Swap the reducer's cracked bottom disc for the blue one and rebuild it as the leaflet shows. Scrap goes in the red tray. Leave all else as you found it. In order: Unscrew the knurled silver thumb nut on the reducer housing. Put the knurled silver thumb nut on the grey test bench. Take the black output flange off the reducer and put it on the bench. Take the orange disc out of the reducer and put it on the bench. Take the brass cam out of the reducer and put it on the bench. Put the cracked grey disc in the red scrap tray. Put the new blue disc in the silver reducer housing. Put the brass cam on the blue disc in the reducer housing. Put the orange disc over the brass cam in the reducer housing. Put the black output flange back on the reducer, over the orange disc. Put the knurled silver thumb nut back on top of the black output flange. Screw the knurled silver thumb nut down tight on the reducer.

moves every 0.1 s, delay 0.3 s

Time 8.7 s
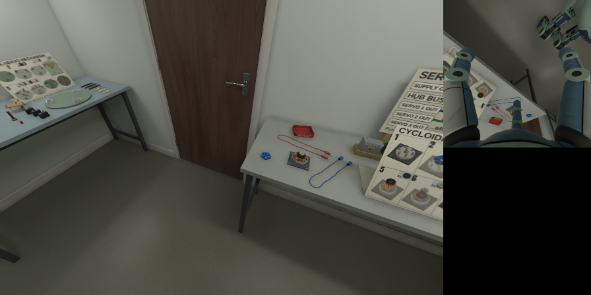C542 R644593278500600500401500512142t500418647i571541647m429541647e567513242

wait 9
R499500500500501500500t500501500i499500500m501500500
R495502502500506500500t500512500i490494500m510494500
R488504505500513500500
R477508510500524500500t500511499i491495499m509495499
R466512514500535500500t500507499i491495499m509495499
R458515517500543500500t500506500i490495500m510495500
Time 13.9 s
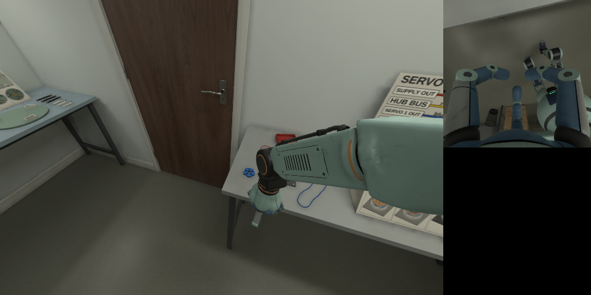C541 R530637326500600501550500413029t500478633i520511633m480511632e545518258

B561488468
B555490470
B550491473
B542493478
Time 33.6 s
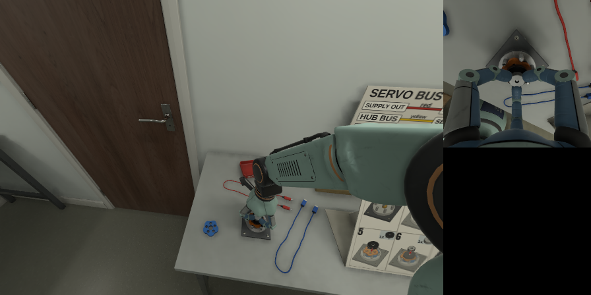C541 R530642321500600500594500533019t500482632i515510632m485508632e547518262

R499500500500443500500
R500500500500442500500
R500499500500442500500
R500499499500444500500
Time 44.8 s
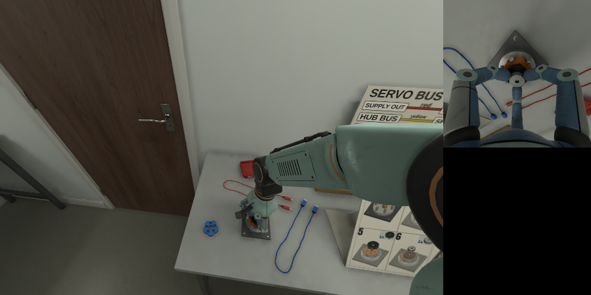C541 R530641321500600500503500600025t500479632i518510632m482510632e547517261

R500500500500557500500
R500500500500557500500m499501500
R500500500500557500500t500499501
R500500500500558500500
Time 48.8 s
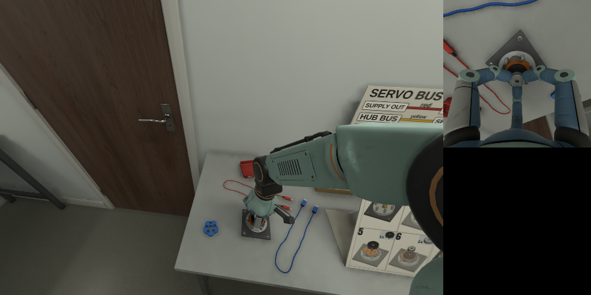C541 R530641321500600500405500468019t500482632i516509632m485509632e547517261

R500500500501444500500
R500500500501454500500i493493494m507497496
R500499500500468500500
R500499500500483500500
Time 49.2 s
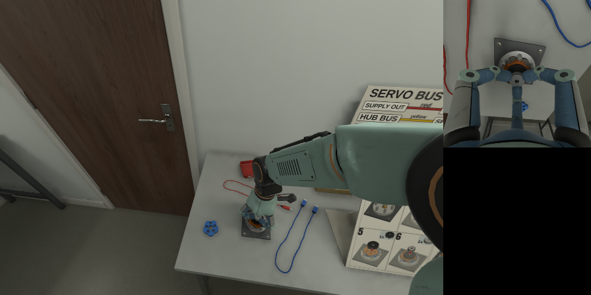C541 R530641321500600500463500407019t500482632i516509632m485509632e547518262

R501499500
R500497500500499500500
R500494500
R500493500
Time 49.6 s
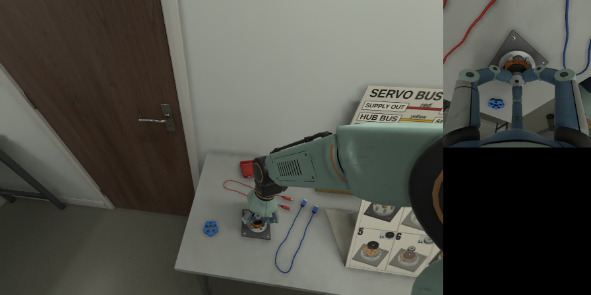C541 R530641321500600501503501400019t500482632i516508632m485509632e547517261

R500493500
hold
hold
R500500500
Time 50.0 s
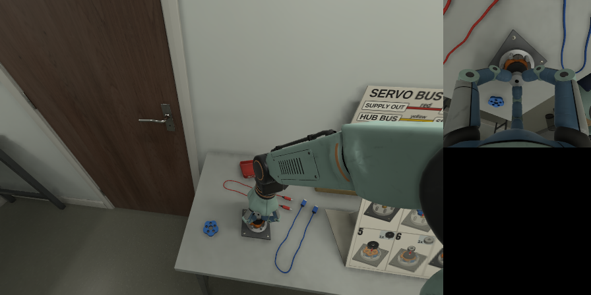C541 R530638321500600501503501400019t500482632i516508631m485509632e547516259

hold
R499499501
R495496504
R489493508
R478494516500501500500
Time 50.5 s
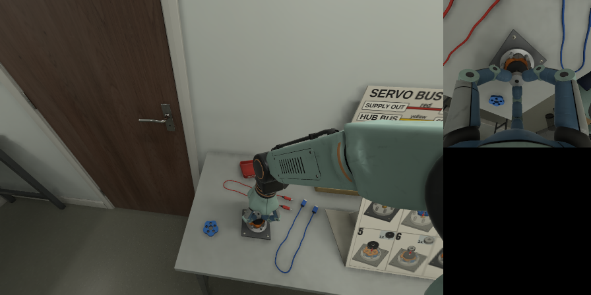C541 R530637321500600501503501400019t500482632i516508631m485509632e547516259

R468497522500502500500
R461500528500502500500
R459500529m506497497
R457500530500502501500
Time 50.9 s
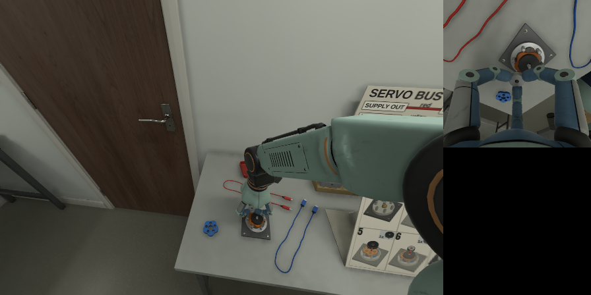C541 R528637329500600500502500400019t500482632i516508631m485509632e551519264

R458501529
R461505527
R468510522501501500500
R480521514
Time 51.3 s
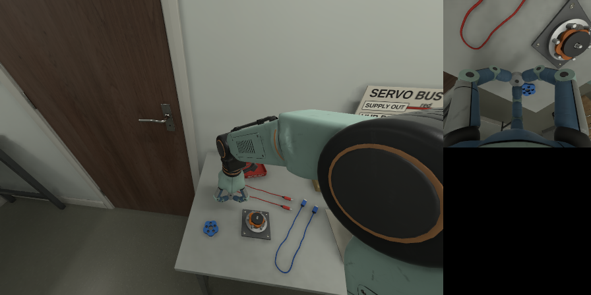C541 R504635339500600500499500400019t500482632i516508631m485509632e537525271

R490531507501501501500
R497533503
R500528501
R500519500
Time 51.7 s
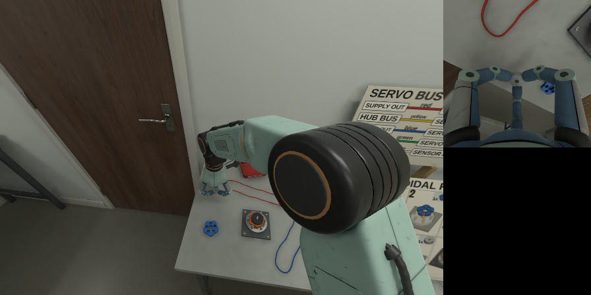C541 R492644347500600500498500400019t500482632i516508631m485509632e528536282

R500511500
R500505500
hold
hold
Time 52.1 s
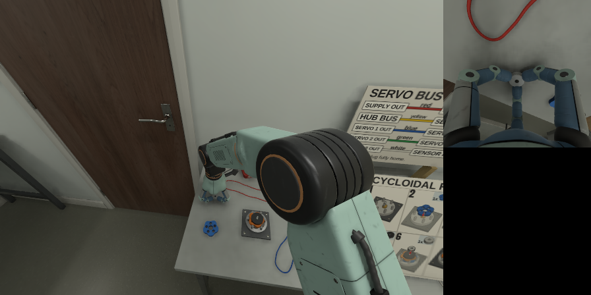C541 R492653347500600501498501400019t500482632i516508631m485509632e526540285

R500500499
Rt500505497i494495496m504497498
Rt500502499i498498499m501499499
Rt500499500i501500500m499501500
Rt500497500i503501500m498502500
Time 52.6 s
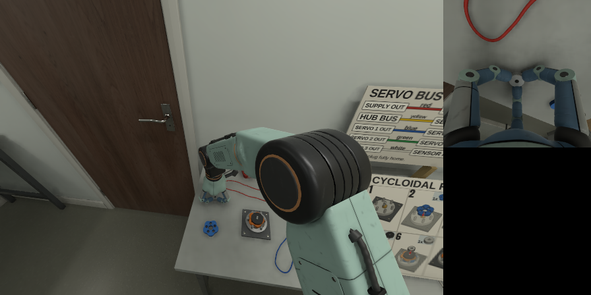C541 R492653347500600501498501400019t500482632i516508631m485509632e526540285

Rt500495500i504502500m496503500
Rt500486500i511507500m488507500
Rt500489500m490506500
Rt500493500i507505500
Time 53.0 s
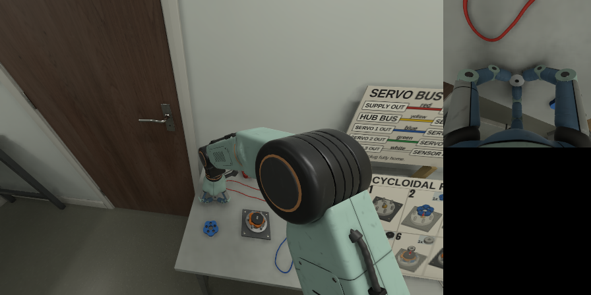C541 R492653347500600501498501400023t500480632i517509632m484509632e526540285

Rt500499500
R500499500
hold
R500495500
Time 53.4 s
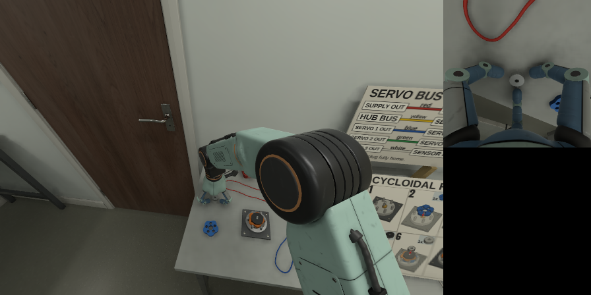C541 R492653347500600501498501400046t500468632i527515632m474515632e526540285

R500490500
R500479500
R501470500
R505467497
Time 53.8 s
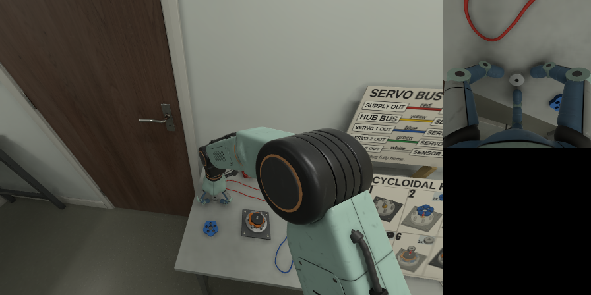C541 R492652347500600501498501400047t500468632i528516632m473516632e527539285

R511471492499501500500
R521481485499502500500
R530491480500503500500
R536497475500503500500
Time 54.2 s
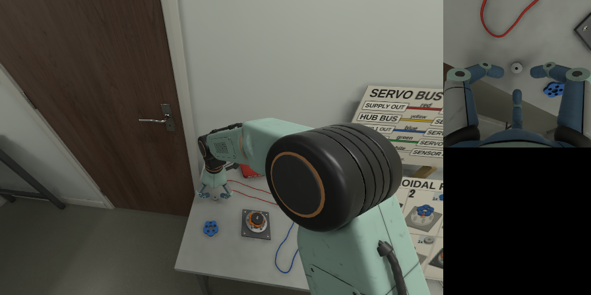C541 R493641347500600501498501400047t500468632i528516632m473516632e529534280

R540499472499503499500
R541500471499504499500
R540500472500504500500
R538500473500503500500
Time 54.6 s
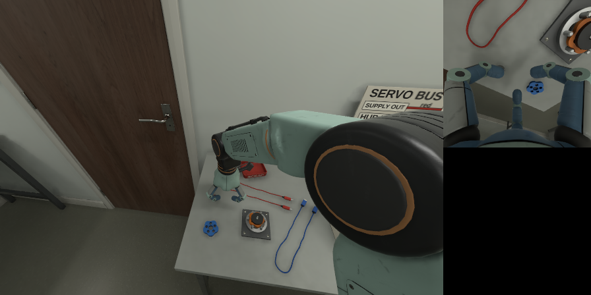C541 R505636338499600501494501400047t500468632i528516632m473516632e537525272

R533500477499502499500
R524503484499502499500
R514506490
hold
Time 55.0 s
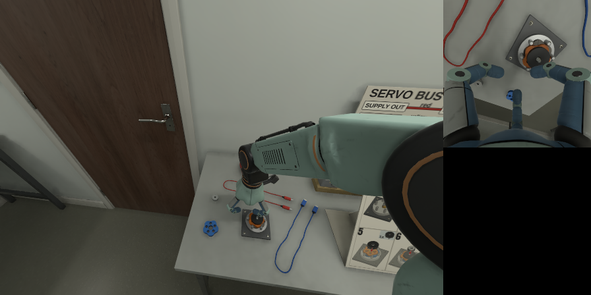C541 R528637329499600501488501401047t500468632i528516632m473516632e550519264

R502501499
hold
hold
hold
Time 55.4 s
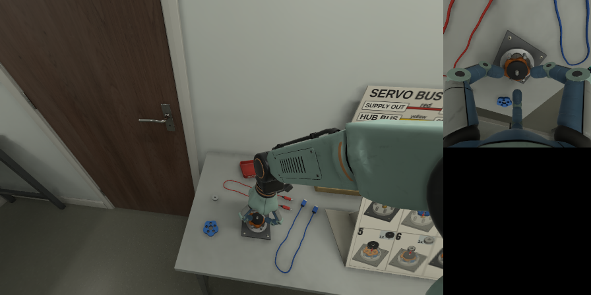C541 R530637321500600500487500401047t500468632i528516632m473516632e547516259

hold
R499505500
R500509500
R500511500
R500511500
R500510500
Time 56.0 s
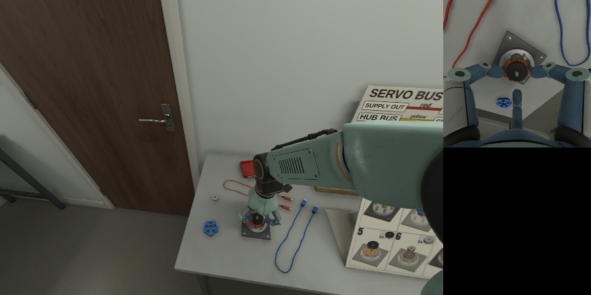C541 R535640324500600500486500401047t500468632i528516632m473516632e553518262

R500508500
hold
hold
hold
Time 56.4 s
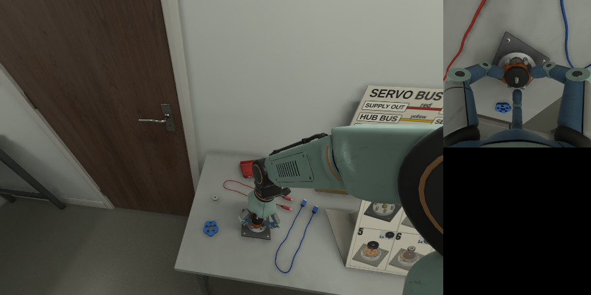C541 R530643321500600500487500401047t500468632i528516632m473516632e547518263

Rt500504500i496498500m504498500
R500501500
hold
Rt500506500i496498500m504498500
Rt500501500m499500500
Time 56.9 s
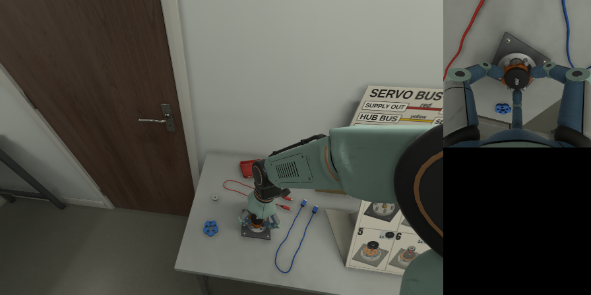C541 R536645324500600500486500401046t500469632i527516632m473516632e552520266

Rt500502499i499499499m501499499
Rt500503498i496498498m504497498
Rm505497498
hold
hold
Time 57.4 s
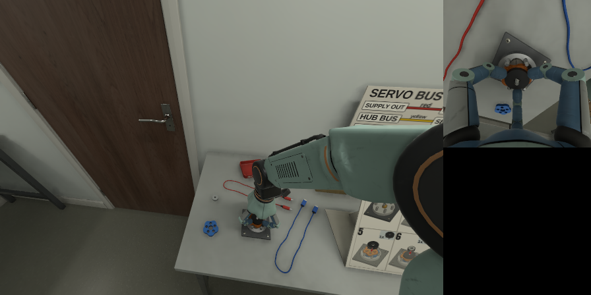C541 R530644321500600500487500401038t500473632i523514632m476514632e546519263

hold
Ri496497498
R500499500
R500496500
R500493500t500504498
R500491500
R500490500
R500488500
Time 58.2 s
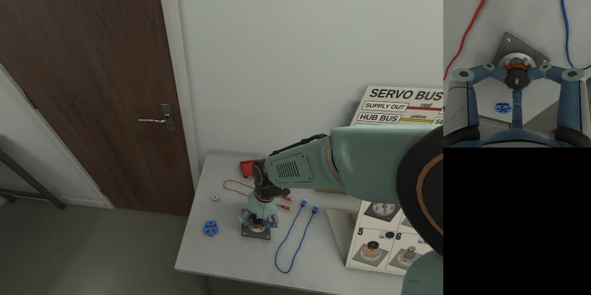C541 R530643321500600500487500401038t500473632i523513632m477514632e546518263

R500487500
R500486500
R500489500
hold
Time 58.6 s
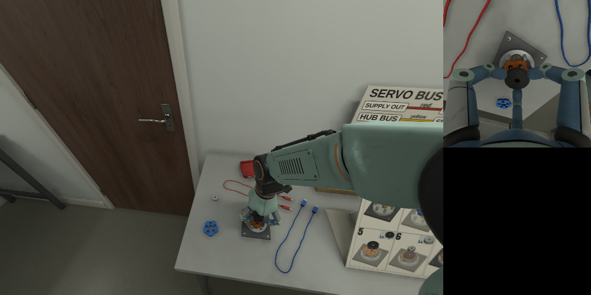C541 R530638321500600500487500401038t500473632i523513632m477514632e547517260

hold
hold
hold
R495496503
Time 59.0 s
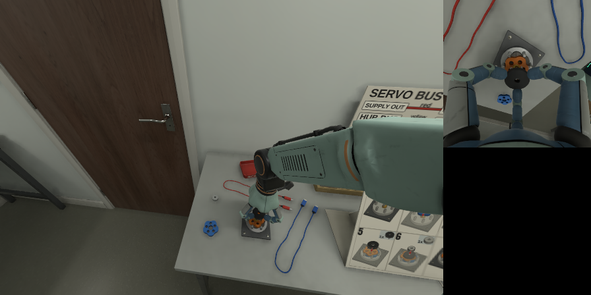C541 R536636324500600500486500401038t500473632i523513632m477514632e553517260

R489492506
R479493512
R470497517
R464500521499500501500
R462501523
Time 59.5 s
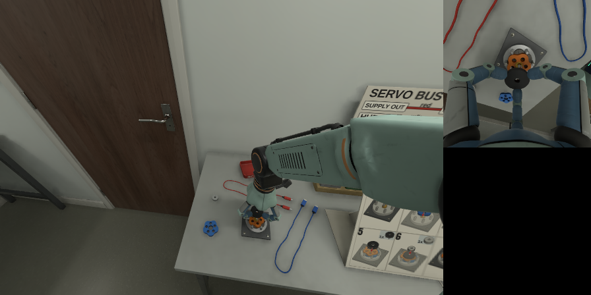C541 R533634325500600500486500401038t500473632i523513632m477514632e553517260

R466506520
R473513515
R484524509
R493531504t500503499i496498498
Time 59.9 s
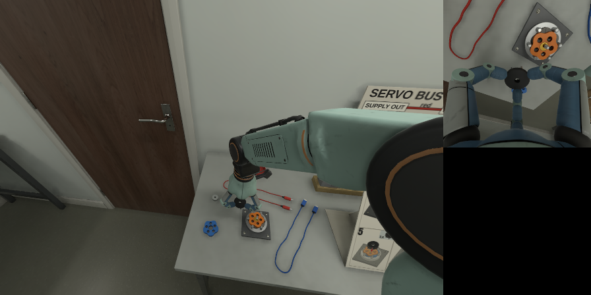C541 R512632331500600499487499401038t500473632i523513632m477514632e541520266

R498530501
R500524500
R501517500i495497498m505497498
R501510500t500504499
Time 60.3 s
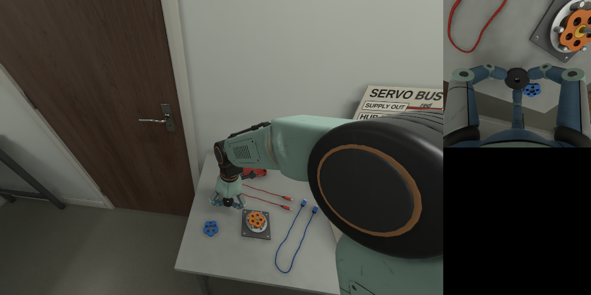C541 R510643338500600499486499401038t500473632i523514632m477514632e541528276

R500505500
hold
hold
Rt500502499i497499499m503499499
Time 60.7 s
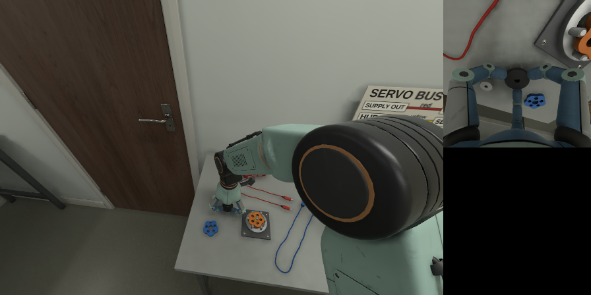C541 R504650336499600499487499401037t500473632i523514632m477514632e534530277

R500500500t500500499i499500500m501500500
Rt500498500i502501500m498501500
Rt500496500i504502500m496502500
Rt500493504i507504504m493504504
Rt500494503
hold
Rt500499500i501500501m499500501
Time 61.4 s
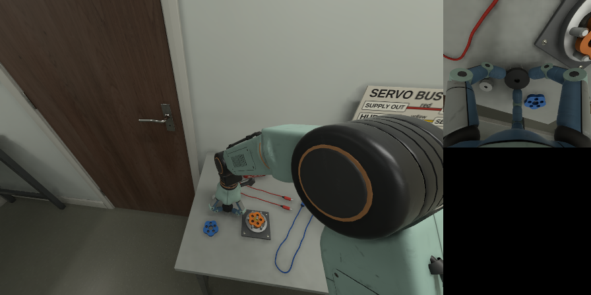C541 R510651338499600499486499401043t500470632i526515632m475515632e540531280

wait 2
R500496500t500500501
R500490500t500499501
R501481500
R502471499
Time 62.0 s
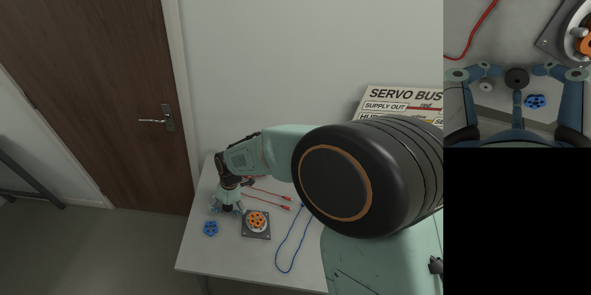C541 R504650336499600499487499401053t500465635i530517636m470518636e534530277

R508469495500501500500
R517475490
R528485484500502500500
R537494479501503500500
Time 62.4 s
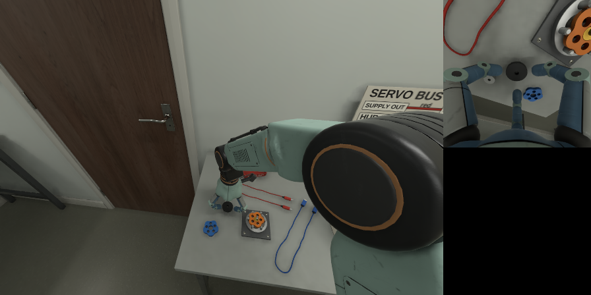C541 R505642335499600500487499401054t500465636i530517636m470518636e536526273

R540499477501503501500
R536501478501502501500
R527504484
R515508491500501499500
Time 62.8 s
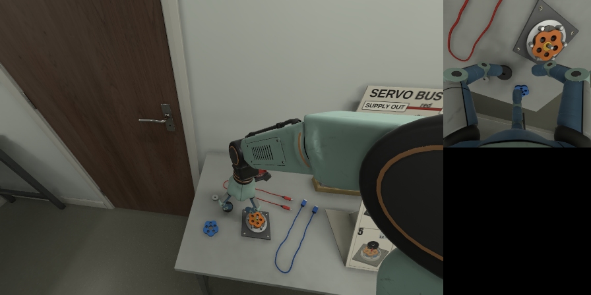C541 R516634329499600501484501401054t500465636i530517636m470518636e543519264

R507508496
R502504499
R500501500
hold
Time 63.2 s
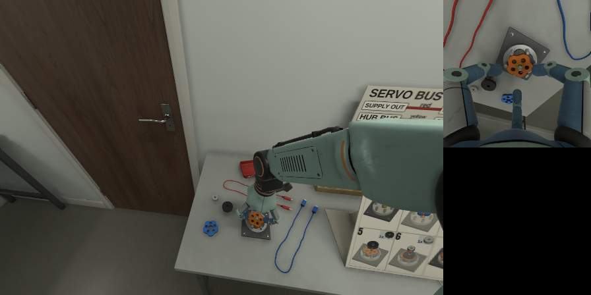C541 R534638324498600502481502402054t500465636i530517636m470518636e553517261

hold
hold
hold
R500501500
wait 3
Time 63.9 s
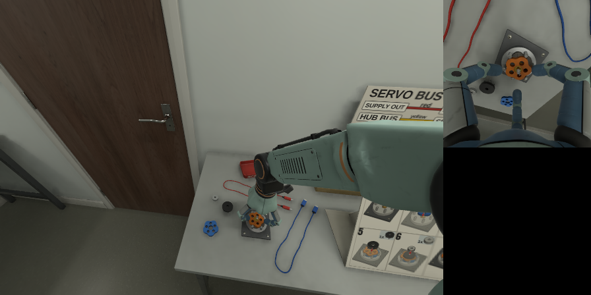C541 R529637322498600502481502402054t500465636i530517636m470518636e547516259

R500505500
R500510500
R500514500
R500515501
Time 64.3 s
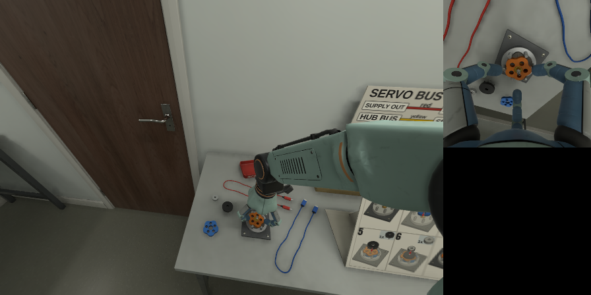C541 R529638322498600502481502402054t500465636i530517636m470518636e547516259

R500512500
R500508500
R500504500
hold
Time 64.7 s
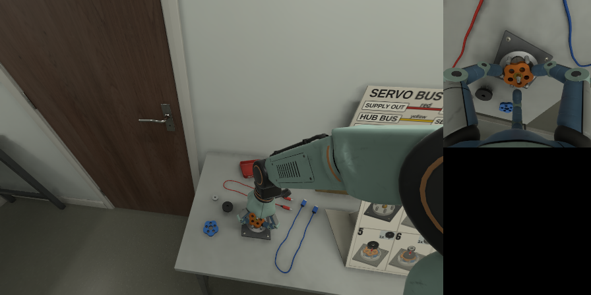C541 R535645324498600502481501402054t500465636i530517636m470518636e552520265

hold
R500502500t500501499i498499497m502499497
R500503500t500506496i496497497m504497496
R500504500i496497498
R500503500t500504498i496498500m500500501
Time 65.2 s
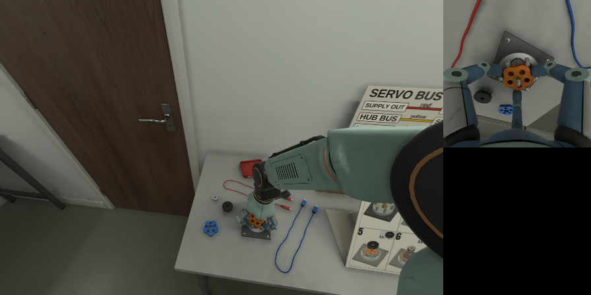C541 R535647324498600502481502402054t500465636i530517635m470517636e552520266

Rt500499502i498499500m502499500
Rt500502501i496498499m506497498
R499503500t500505499i494496497m510495495
Rm509495496
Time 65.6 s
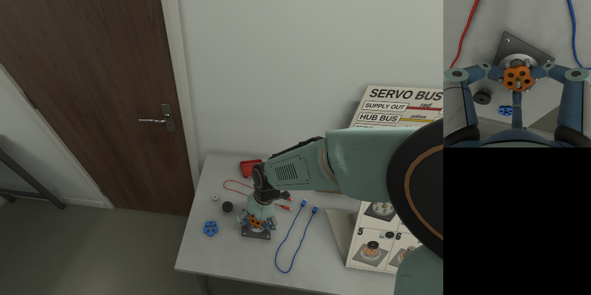C541 R535647324498600502481501402049t500467634i527516632m471517634e552521267

hold
Ri493497499
Ri494497499m507496498
R499501501m507497498
Rt500504499m506497498
R499500500
